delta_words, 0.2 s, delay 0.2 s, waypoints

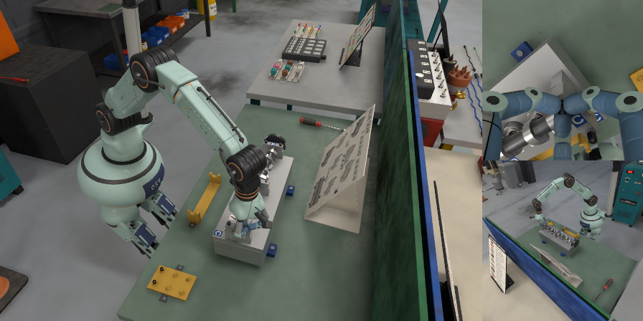R 0 770 575, 0 100 0, -100 0 -6, 5, tips 0 -11 132, 9 5 132, -9 5 132. Base. Camera 945, -1 66 75, 100 2 0

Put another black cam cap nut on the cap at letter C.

R right 1 cw 27 close 5t500507496i491495494m509493492 B500500500
